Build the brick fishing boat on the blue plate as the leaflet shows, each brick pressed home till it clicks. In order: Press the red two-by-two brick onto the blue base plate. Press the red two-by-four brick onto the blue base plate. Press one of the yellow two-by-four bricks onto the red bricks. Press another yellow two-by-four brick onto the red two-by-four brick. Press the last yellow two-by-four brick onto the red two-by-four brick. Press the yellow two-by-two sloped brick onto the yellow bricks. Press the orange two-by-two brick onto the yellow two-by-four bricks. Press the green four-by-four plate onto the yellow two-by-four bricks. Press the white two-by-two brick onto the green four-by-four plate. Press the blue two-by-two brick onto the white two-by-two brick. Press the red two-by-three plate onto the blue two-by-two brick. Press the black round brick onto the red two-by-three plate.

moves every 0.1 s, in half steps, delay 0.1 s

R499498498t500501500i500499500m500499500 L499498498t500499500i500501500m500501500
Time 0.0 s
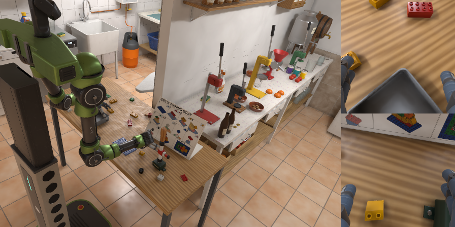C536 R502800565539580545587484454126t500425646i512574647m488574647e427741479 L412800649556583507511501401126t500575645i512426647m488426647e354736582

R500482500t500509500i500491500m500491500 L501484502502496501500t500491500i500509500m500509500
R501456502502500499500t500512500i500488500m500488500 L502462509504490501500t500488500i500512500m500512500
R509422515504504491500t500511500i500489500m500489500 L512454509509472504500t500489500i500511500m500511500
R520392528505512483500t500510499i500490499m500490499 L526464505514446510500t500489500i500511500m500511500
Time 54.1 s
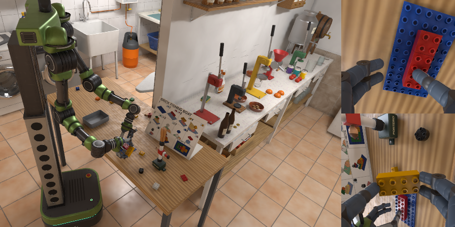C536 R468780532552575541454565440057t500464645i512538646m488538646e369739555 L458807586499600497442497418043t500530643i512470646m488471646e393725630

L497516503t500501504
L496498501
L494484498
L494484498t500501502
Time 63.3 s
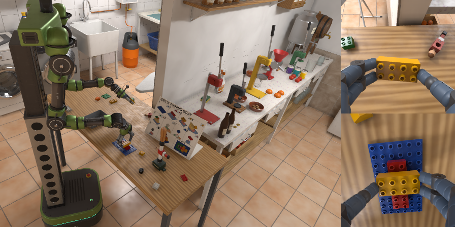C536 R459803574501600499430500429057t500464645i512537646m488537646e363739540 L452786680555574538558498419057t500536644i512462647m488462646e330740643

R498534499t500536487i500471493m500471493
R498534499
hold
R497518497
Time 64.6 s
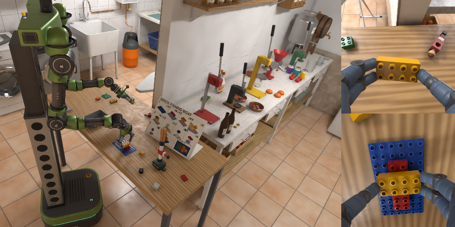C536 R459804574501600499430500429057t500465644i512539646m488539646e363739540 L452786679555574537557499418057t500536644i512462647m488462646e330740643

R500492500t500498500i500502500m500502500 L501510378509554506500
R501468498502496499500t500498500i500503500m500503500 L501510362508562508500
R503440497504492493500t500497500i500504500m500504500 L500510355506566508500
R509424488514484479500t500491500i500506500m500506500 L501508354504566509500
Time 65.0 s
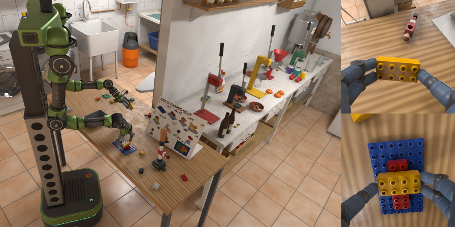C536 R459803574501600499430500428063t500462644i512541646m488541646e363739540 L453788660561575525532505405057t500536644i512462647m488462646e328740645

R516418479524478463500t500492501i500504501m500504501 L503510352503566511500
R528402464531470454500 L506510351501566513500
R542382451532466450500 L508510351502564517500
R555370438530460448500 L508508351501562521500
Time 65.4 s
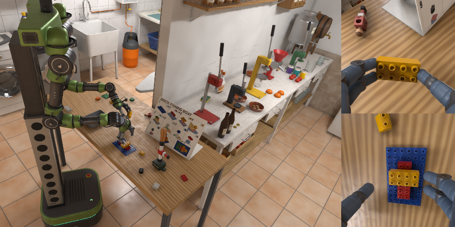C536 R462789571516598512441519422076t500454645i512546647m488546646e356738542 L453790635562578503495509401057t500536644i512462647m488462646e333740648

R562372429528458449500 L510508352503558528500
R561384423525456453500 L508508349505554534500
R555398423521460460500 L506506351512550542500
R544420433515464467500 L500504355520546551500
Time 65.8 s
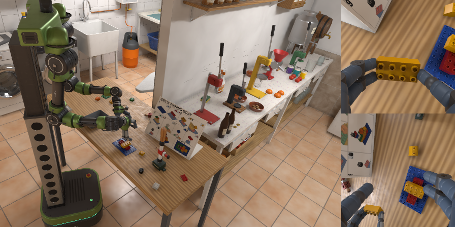C536 R472768561538586534469546417076t500453645i512546647m488546647e363739549 L454792610548586486460507408057t500536644i512462647m488462646e349741648

R531438446511472474500 L497498369529542555500
R515462467506482483500 L493494391534538552500
R504480485504490493500 L493492417534532546500
L491504448524520533500
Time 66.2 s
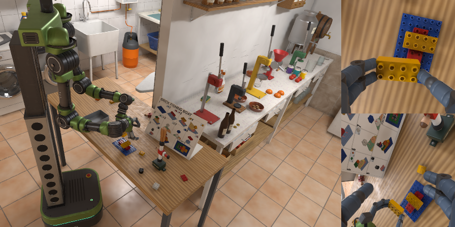C536 R479757552544577547492555417076t500453645i512546647m488546647e376741547 L454793589521597489439504421057t500536644i512462647m488462646e374735637

L493516471513510520500
R497498503 L492520490
L497514497
L496508501t500466489
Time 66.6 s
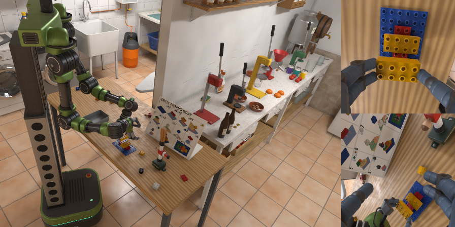C536 R479755551544575549495556418076t500453645i512546647m488546647e377741546 L453795580502600501430502429057t500536644i512462647m488462646e386729629

L498504499
hold
hold
hold
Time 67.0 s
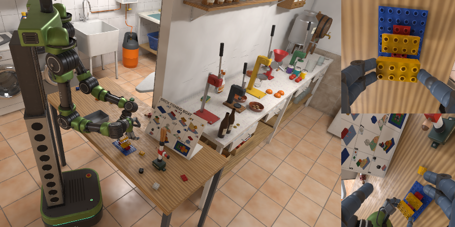C536 R479755551544575549495556418076t500453645i512546647m488546647e377741546 L452796580502600501430502429057t500536644i512462647m488462646e386728628

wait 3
R497498503 L497498503
hold
hold
R495498503
hold
hold
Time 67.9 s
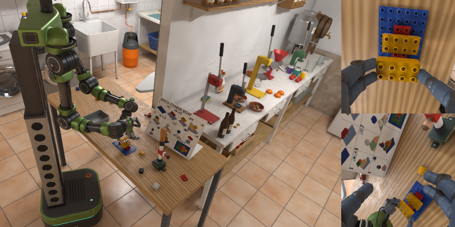C536 R479755551544575549495556418076t500453645i512546647m488546647e377741546 L453796580502600501430502429057t500536644i512462647m488462646e386729628

hold
L498502499499502502500
L499508498501502502500
L499518498
L499526498
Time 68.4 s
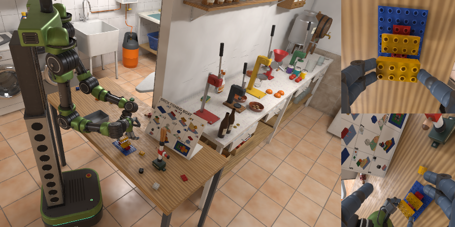C536 R479755551544575549495556418076t500453645i512546647m488546647e377741546 L452797580501600501429502429057t500536644i512462647m488462646e387728628

L498528499
L498526501
L498520501
R498498501 L498516501
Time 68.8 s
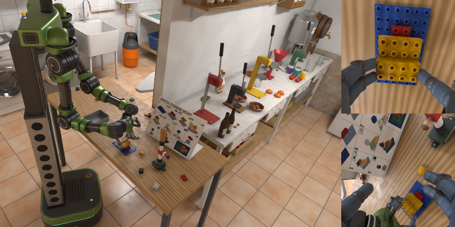C536 R479755551544575549495556418076t500453645i512546647m488546647e377741546 L453801579501600502429502430057t500536644i512462647m488462646e388727627

L498516499
L498522501
L498526501
L498530501
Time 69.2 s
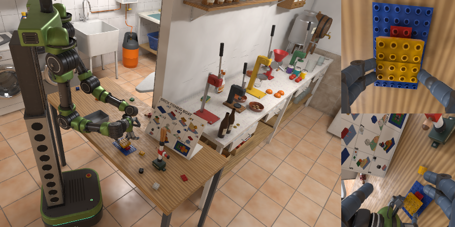C536 R479755551544575549495556418076t500453645i512546647m488546647e377741546 L453804579501600502429502430057t500536644i512462646m488462646e389726627

Lt500465488i500530493m500530493
hold
L498516501
L498508501
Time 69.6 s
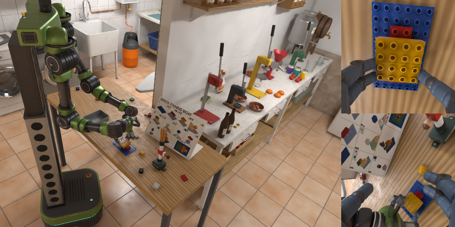C536 R478755552544575549495556418076t500453645i512546647m488546647e377741546 L453805579501600502429502429057t500536644i512462646m488462646e390726626

L498504501
L498500501
hold
L496500501
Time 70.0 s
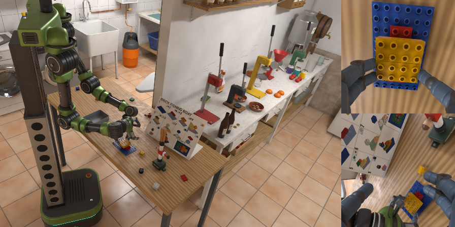C536 R479755551544575549495556418076t500453645i512546647m488546647e377741546 L453804579501600502429502430057t500536644i512462646m488462646e390726627

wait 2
Lt500473492i500523495m500523495
L498498501t500491498i500508499m500508499
Lt500501500i500499500m500499500
L498494501t500502500i500498500m500498500
L497470503498500499500t500503500i500497500m500497500
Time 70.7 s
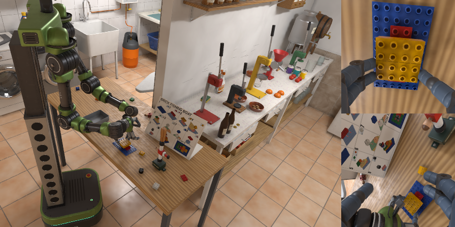C536 R479755551544575549495556418076t500453645i512546647m488546647e377741546 L453804579501600502429502430061t500538644i512460646m488461647e389726627

L497450512492500498500t500503500i500496500m500496500
L495450536470492494500t500512501i500490500m500489500
L489468565447482490500i500492500m500491500
L484482595432470482500t500508501m500494500
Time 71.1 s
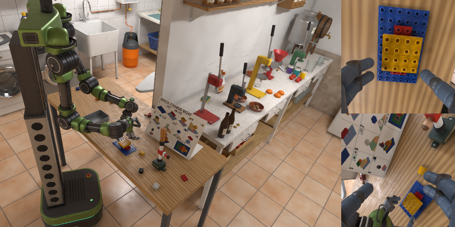C536 R479755551544575549495556418076t500453645i512546647m488546647e377741546 L453798582502600493431497428075t500546645i512454647m488453647e386729630

L478484618429460477500
L473482636441452474500
L468480647452446477500
L467480651465442483500
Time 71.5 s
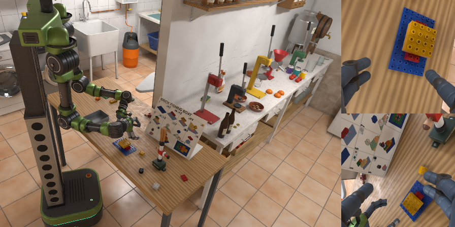C536 R479755552544575549495556418076t500453645i512546647m488546647e377741546 L450795601520589459447475419083t500551645i512451647m488450647e366738645

L465482652474438487500
L465482652484436492500
L463482651489434493500
L461480651493432496500
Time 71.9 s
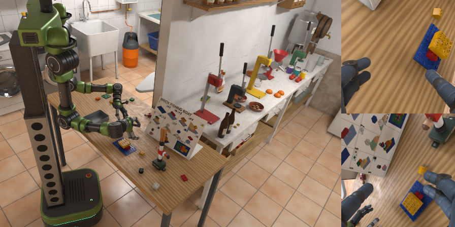C536 R479755551544575549495556418076t500453645i512546647m488546647e377741546 L445791626541581457475465410083t500551645i512451647m488450647e345741649

L459480650496430499500
L455476648498430499500
L454474643500434500500
L456474631502438499500
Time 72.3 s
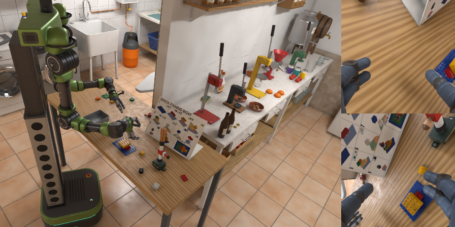C536 R479755551544575549495556418076t500453645i512546647m488546647e377741546 L439787652556579474511462408083t500551645i512451647m488450647e332740643

L457476617502446499500
L463482594502456499500
L471486573502466499500
L480490544
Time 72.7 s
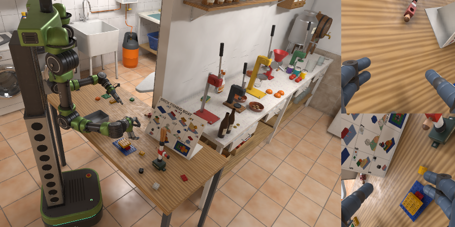C536 R479755551544575549495556418076t500453645i512546647m488546647e377741546 L434784669561579490535462414083t500551645i512451647m488450647e328739635

L490494522
L494498507500496500500
hold
hold
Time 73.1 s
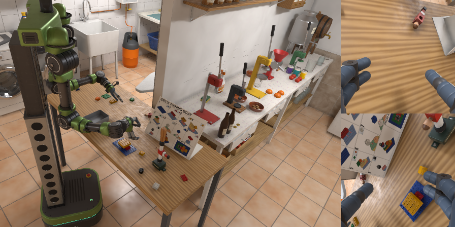C536 R479755551544575549495556418076t500453645i512546647m488546647e377741546 L431783675562578496542462417083t500551645i512451647m488450647e327738633

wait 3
L498500499
hold
hold
B500498500
B500491500
B500481501
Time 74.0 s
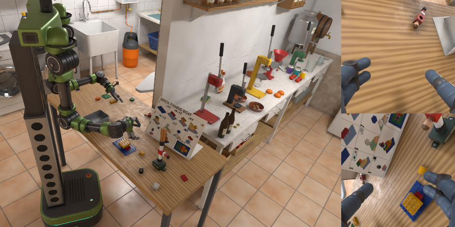C536 R479755551544575549495556417076t500453645i512546647m488546647e377741546 L431783675562578496542462418083t500551645i512451647m488450647e327738632

L502498494 B499471501
B499463501
B499455501
B499449501
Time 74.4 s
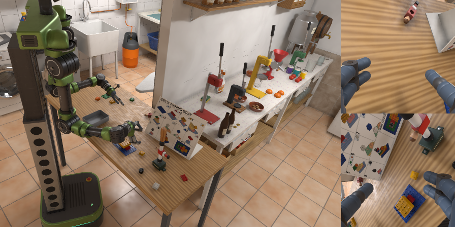C536 R482755541544575548495556417076t500453645i512546647m488546647e381741535 L435783665562578496542462418083t500551645i512451647m488450647e331738621

B498444501
B498441501
B499438502
B499438502
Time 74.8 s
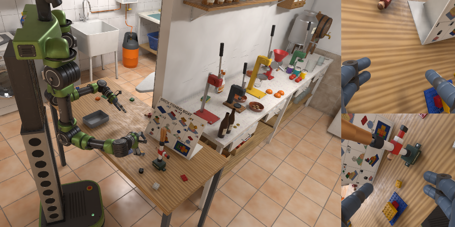C536 R491755515544575549495556417076t500453645i512546647m488546647e389741512 L443783638562578496543462418083t500551645i512451647m488450647e338738598

B499439502
B499442501
B499446501
B499452501
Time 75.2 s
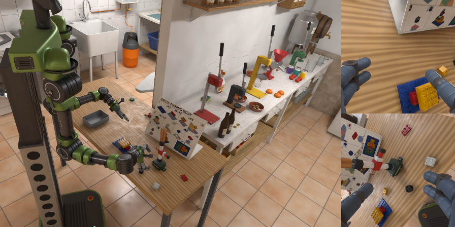C536 R501755490544575549496556418076t500453645i512546647m488546647e398741487 L452783613562579497543463418083t500551645i512451647m488450647e347738573

B499459501
B499467501
B499476501
B499486500
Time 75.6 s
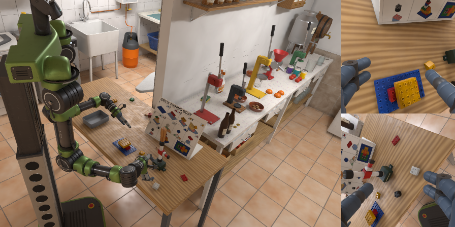C536 R506755474543575550496557418076t500453645i512546647m488546647e404741470 L457783597562579497544463418083t500551645i512451647m488450647e353738555

B500495500
hold
hold
hold
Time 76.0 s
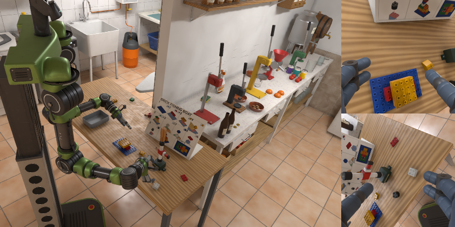C536 R507755473544575549496556417076t500453645i512546647m488546647e405741466 L457783596562578497544462418083t500551645i512451647m488450647e354738552

hold
hold
hold
hold
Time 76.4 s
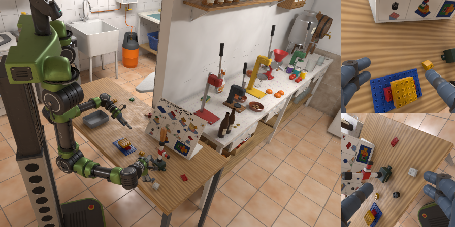C536 R507755473544575549496556417076t500453645i512546647m488546647e405741466 L458783596562578497544462418083t500551645i512451647m488450647e354738552

hold
L496500507500498500500
L488502530496486499500
L479504558492472498500
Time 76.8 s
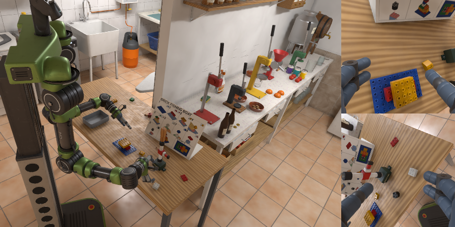C536 R507755473544575549496556417076t500453645i512546647m488546647e405741466 L457783596562578497544462419083t500551645i512451647m488450647e354738552

L468506593488456497500
L459506619486444498500
L453506634485438496500
L449506642485436496500
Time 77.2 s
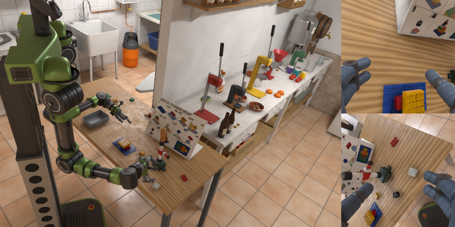C536 R507755473544575549496556417076t500453645i512546647m488546647e405741466 L452784612562578507562456435083t500551645i512451647m488450647e357738550

L444506645485436496500
L441504646485438496500
L439504645486438498500
L438504643486440498500
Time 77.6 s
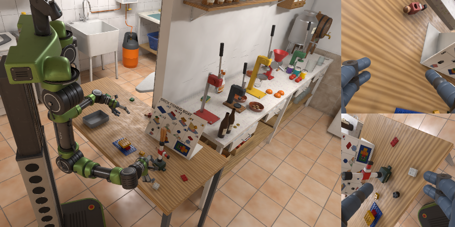C536 R507755473544575549496556417076t500453645i512546647m488546647e405741466 L443785637559578522579450466083t500551645i512451647m488450647e363739551

L436504642486440498500
L436506642486442498500
L436506642487442501500
L436508642486444505500
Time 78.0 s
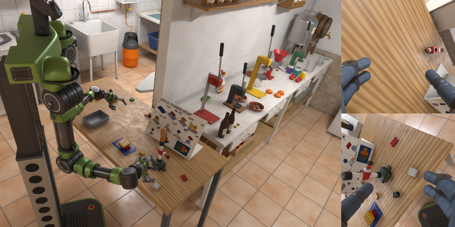C536 R507755473544575549496556417076t500453645i512546647m488546647e405741466 L433786661550580533585447499083t500551645i512451647m488450647e368741559

L438510643488444507500
L440514643487446511500
L440514642486446513500
L443514640483446516500
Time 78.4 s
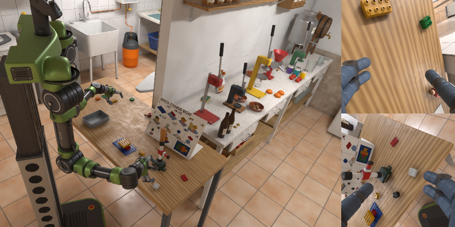C536 R507755473544575549496556417076t500453645i512546647m488546647e405741466 L423789685535585540582452530083t500551645i512451647m488450647e371741572

L446514629483450516500
L450516611486456515500
L461526579493468513500
L471534548497478510500
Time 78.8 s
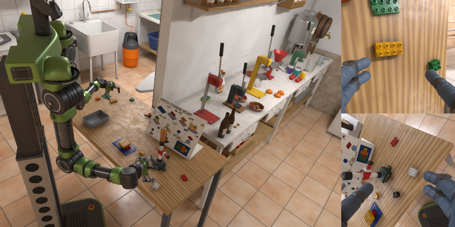C536 R507755473544575549496556417076t500453645i512546647m488546647e405741466 L414792705518590539575462554083t500551645i512451647m488450647e374738589

L484528523
hold
hold
hold
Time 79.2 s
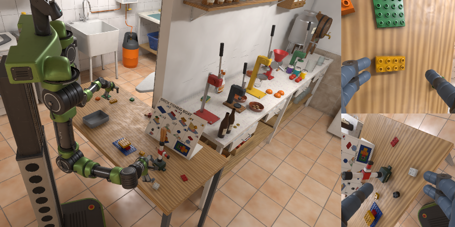C536 R507755473544575549496556417076t500453645i512546647m488546647e405741466 L411797711511592539571466561083t500551645i512451647m488450647e376737595

hold
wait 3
L501496496
hold
hold
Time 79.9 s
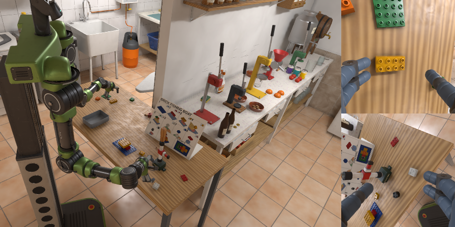C536 R507755473544575549496556417076t500453645i512546647m488546647e405741466 L411797711511591539571466561083t500551645i512451647m488450647e376737595

L499498498
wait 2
L501506504480500505500t500497500i500503500m500502500
L502516509460498510500t500485500i500511500m500511500
L507530514442496516500t500496500i500503500m500503500
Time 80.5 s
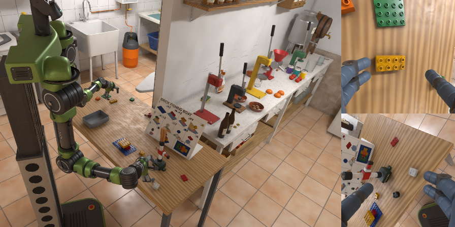C536 R507755473544575549496556417076t500453645i512546647m488546647e405741466 L411797711510592537572468562083t500550645i512451646m488450647e376737596

L505546514436496516500t500484498i500512499m500513499
L504554509451498514500t500506500i500497500m500497500
L499556504471498507500t500506500i500496500
L499542498m500494500
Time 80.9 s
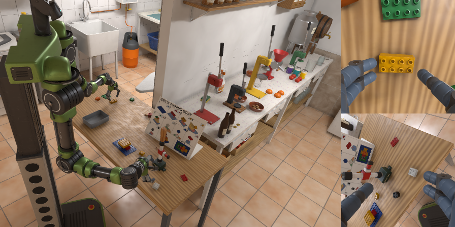C536 R507755473544575549496556417076t500453645i512546647m488546647e405741466 L412803713502600508572493569062t500538645i512460646m488459646e381727616

hold
hold
hold
hold
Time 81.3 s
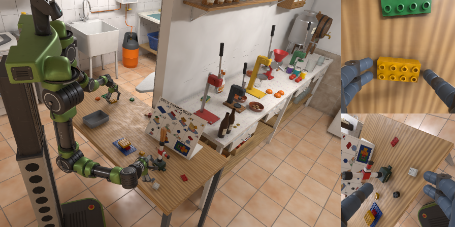C536 R507755473544575549496556417076t500453645i512546647m488546647e405741466 L412810713500600500572500570076t500547645i512454646m488454646e382723622

hold
R491508527499490498500t500509501i500492500m500492500 L499500498t500495500i500505500m500505500
R481518559495476497500t500512501i500488500m500488500 L499500496502502501500
R473530596491460494500t500507500i500493500m500493500 Lt500495500i500505500m500505500
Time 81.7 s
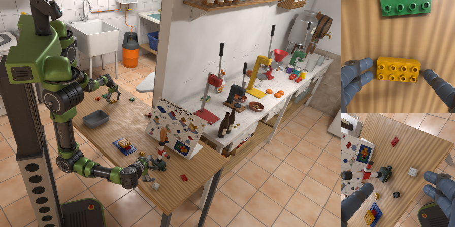C536 R506755474543575550497556417073t500455645i512545647m488545647e405741466 L412810713500600500572500570074t500546645i512455646m488455646e382723622

R472536623490450491500t500509498i500493499m500493499 Lt500495500i500505500m500505500
R471540641489442487500t500503500i500497500m500497500 L501498498500500500500t500495500i500505500m500505500
R472540648488438484500t500510498i500492499m500492499 L501494498t500495500i500505500m500505500
R469546649486440482500t500521495i500483497m500483497 L503472495501502496500t500500501i500501500m500501500
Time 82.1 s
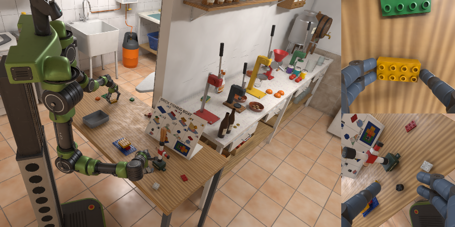C536 R502761493533577555522551416052t500466645i512535646m488535646e404741465 L412810713500600501572500569062t500540645i512461646m488461646e382724621

R464550646485442479500t500498500i500500501m500500501 L508450486504506491500t500487498i500510499m500510499
R455558641481446477500i500505501m500505501 L514444460515516473500t500473493i500520496m500520496
R444564634478448474500t500487503 L522450431528526458500t500463487i500528493m500528493
R435570630473448470500 L531454398536536447500i500528493m500528493
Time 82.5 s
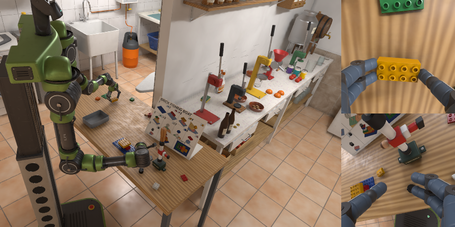C536 R497770519523579557554538425042t500471644i512530647m488530647e408741464 L414805711505600503574494566058t500537645i512462646m488462646e380728615

R432572625469446467500 L538454378541540447500t500465488i500531492m500531492
R441572625464440464500 L546454363537544454500
R455568627458436462500 L551458358532546463500
R480558623458440464500 L556462357528550472500
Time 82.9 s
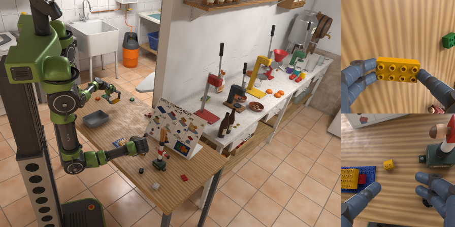C536 R486782540521585548580514441051t500465646i512534647m488534647e411741465 L420797693536592519580460544057t500536645i512462646m488462646e374738590

R502550612460448471500 L556466355526552478500
R512548580470464480500 L555470353525556484500
R513546547481478487500 L553476351526558488500
R506534518 L554478349524560494500
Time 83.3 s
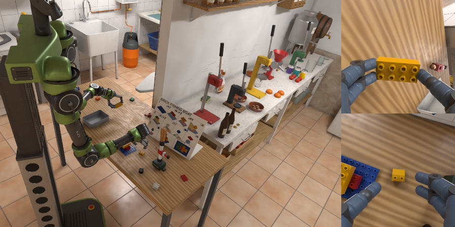C536 R485792560524591534594487469051t500465646i512534647m488534647e423739477 L430791669553582520582444513057t500536645i512462646m488462646e371741572

L552482348526562496500
R501504498 L552484348525564498500
L552486348525566498500
L551488350525568498500
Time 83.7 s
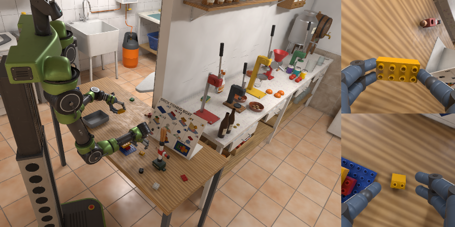C536 R486797562525591532595483474051t500465646i512534647m488534647e426738480 L439788644560579512579443476057t500536645i512462646m488462646e368741560

L549486350526570496500
L548486349526572496500
L543484350524574496500
L538484361522570495500
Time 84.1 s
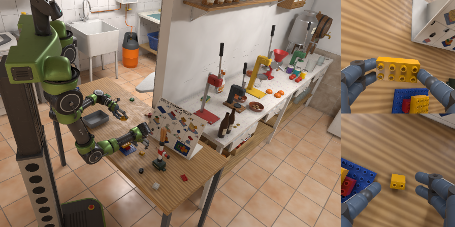C536 R486797562525591532595483474051t500465646i512534647m488534647e426738480 L448786619563577500561450439057t500536645i512462646m488462646e363740553

L532484376518564494500
L526488399516554494500
L520490423512542495500
L513494452507526498500
